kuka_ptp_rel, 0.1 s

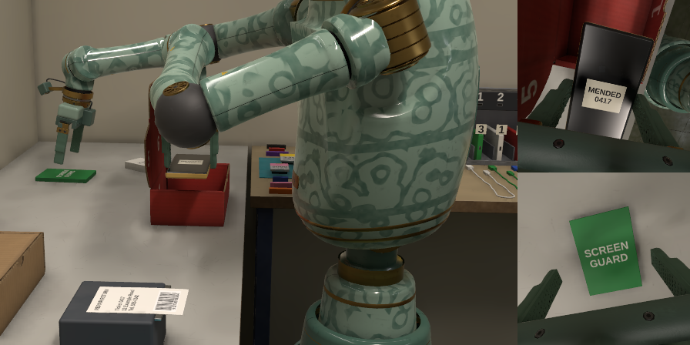R joints 76 48 -75 61 98 -84 48, 612 -437 862, 20 -4 -98, -19 -98 0, 109. L joints 75 8 -79 111 112 -120 41, 343 -53 933, -3 -13 -99, -99 14 1, 74. Torso joints 312. Base. Camera 401 1307 1260, -13 -96 -25, -99 13 2

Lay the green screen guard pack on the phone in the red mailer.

L: PTP_REL {A1 -0.59, A2 -4.04, A3 -0.57, A4 -4.22, A5 -1.74, A6 0.52, A7 -0.54}
L: GRIP(70.3)
